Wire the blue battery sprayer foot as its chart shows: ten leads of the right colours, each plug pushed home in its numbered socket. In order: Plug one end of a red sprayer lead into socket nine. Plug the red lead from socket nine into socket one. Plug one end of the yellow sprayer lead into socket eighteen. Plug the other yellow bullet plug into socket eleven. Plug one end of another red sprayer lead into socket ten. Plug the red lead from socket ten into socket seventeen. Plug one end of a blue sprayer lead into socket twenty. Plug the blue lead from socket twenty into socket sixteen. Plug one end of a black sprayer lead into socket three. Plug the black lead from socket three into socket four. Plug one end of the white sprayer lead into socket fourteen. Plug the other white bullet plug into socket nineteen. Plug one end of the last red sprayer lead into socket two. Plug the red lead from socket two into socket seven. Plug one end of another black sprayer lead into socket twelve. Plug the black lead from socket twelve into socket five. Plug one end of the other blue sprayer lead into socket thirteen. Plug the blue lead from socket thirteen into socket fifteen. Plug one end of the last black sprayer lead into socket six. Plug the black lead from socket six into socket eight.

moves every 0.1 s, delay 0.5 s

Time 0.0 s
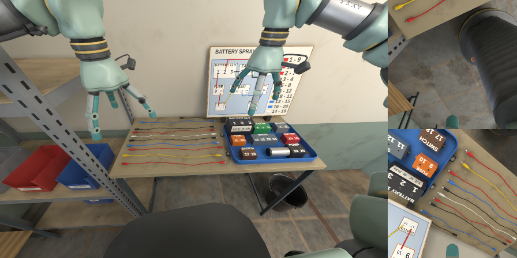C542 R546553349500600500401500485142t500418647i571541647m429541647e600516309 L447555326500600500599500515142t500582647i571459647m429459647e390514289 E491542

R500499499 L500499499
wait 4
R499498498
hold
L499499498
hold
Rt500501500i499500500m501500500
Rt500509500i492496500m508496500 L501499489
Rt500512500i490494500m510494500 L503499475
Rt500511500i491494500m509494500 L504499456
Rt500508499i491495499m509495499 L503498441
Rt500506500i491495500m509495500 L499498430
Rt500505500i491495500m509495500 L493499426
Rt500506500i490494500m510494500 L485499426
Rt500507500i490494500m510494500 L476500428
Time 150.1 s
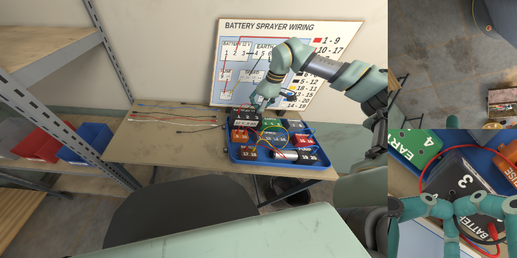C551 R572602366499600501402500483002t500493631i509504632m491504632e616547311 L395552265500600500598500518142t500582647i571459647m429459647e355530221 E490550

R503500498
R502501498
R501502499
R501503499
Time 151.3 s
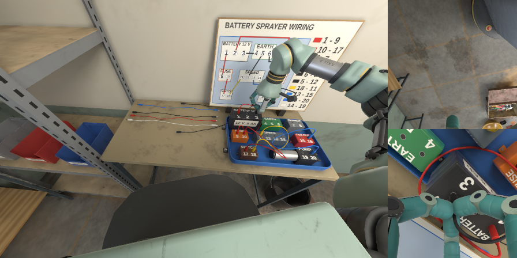C551 R573602366500600501402500483002t500493631i509504632m491504633e616547310 L395552264500600500598500518142t500582647i571459647m429459647e355530221 E490550

R503510500
R503511500e499502501
hold
hold
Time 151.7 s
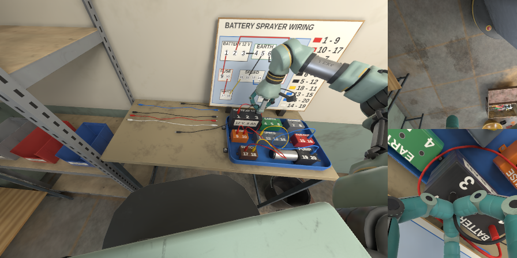C551 R572603366500600501402500483001t500493631i509504632m491504633e616548311 L395552265500600500598500518142t500582647i571459647m429459647e355530221 E490550

hold
hold
R501503499
R500499499t500505495i488494490m512494489
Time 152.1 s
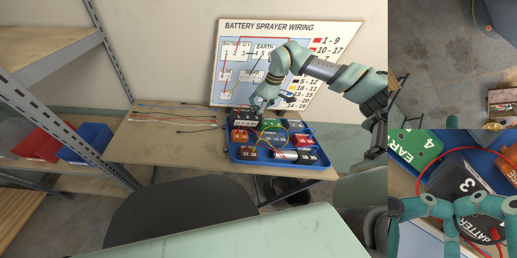C551 R573604367500600500402500483002t500493631i509504632m491504632e616548311 L395552265500600500598500518142t500582647i571459647m429459647e355530221 E490550

R500497499t500496500i499500497m501500497
Rt500489502i507505500m493505500
R500495499t500488503i508506501m492506501
R501492499t500491502i509507502m491506502
R504481499i504503501m496503501
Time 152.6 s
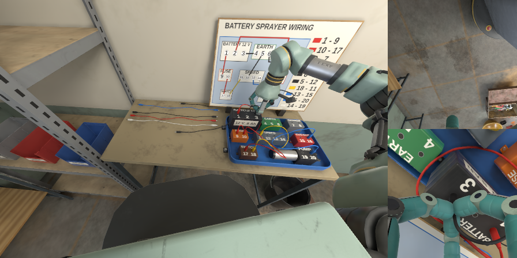C551 R573604367499600501402500483002t500493631i509504632m491504632e616548311 L395552265500600500598500518142t500582647i571459647m429459647e355530221 E490550

R509468500m499501500
R516455502
R518447502500498500500i499499500
R504449501500487502500
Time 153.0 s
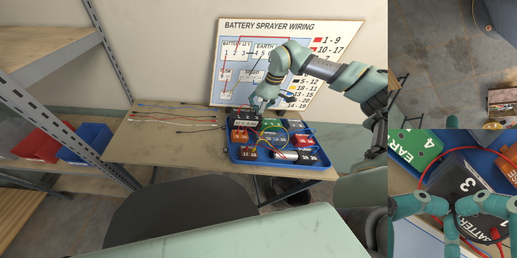C551 R572604366500600500402500483014t500484632i513507632m487507632e616547310 L395552264500600500598500518142t500582647i571459647m429459647e355530220 E490550

R484457498500474504500
R463471495501462507500
R450484494502455508500
R444493493504451509500
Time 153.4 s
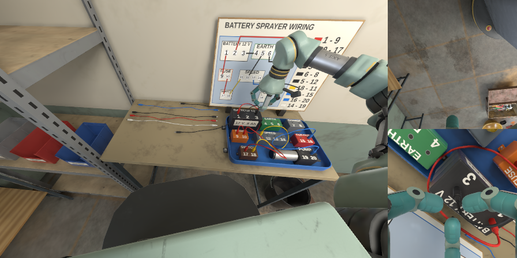C551 R574596366500600500402500483023t500481633i517510633m483510633e616544309 L395552264500600500598500518142t500582647i571459647m429459647e355530220 E490550

R442498493505450509500
R443499493506450510500
R443500493507450510500
R444503493508451510500
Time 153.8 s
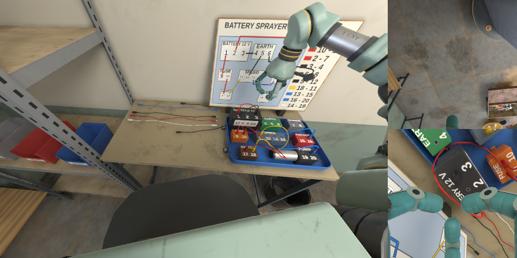C551 R572582367496600500407496463022t500481633i516509633m483510633e614536310 L395552264500600500598500518142t500582647i571459647m429459647e355530220 E490550

R444507493510451510500
R446514493511451510500
R448521493512451510500
R451528493514452510500
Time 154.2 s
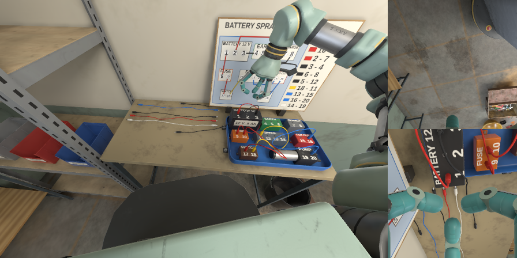C551 R554581365487599500440492420022t500481633i516509633m483510633e609536314 L395552264500600500598500518142t500582647i571459647m429459647e355530220 E490550

R453531494515452511500
R454533494516453511500
R454533494517453511500
R454533494519454510500
